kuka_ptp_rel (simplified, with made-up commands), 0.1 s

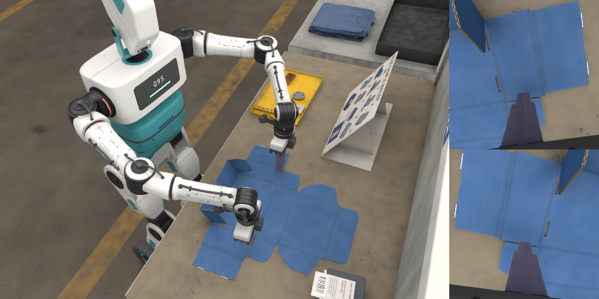R joints 83 15 -94 42 95 -81 10, 616 -159 45, -4 9 -100, -28 95 10, 0. L joints 85 33 -97 81 91 -75 57, 534 158 46, 1 -10 -99, -17 98 -10, 0. Torso joints 358. Base. Camera 1008 -686 1187, -45 52 -73, 80 60 -7

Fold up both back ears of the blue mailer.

R: PTP_REL {A1 0.09, A2 -0.30, A3 0.01, A4 -0.85, A5 -0.20, A6 -0.07, A7 -0.98}
R: GRIP(0.9)
L: PTP_REL {A1 -0.03, A2 -0.09, A3 0.16, A4 -0.68, A5 0.07, A6 -0.13, A7 -0.60}
L: GRIP(0.2)
